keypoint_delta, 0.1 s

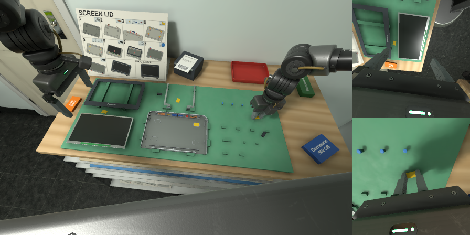R 353 606 389, 0 100 0, 99 0 11, 23. L -301 397 323, 0 100 0, -22 0 -97, 110. Base. Head -7 58. Camera 631, 0 85 53, 100 0 0

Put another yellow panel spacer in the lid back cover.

R500485499504499501494499500 L500500500 B500500500 E501500
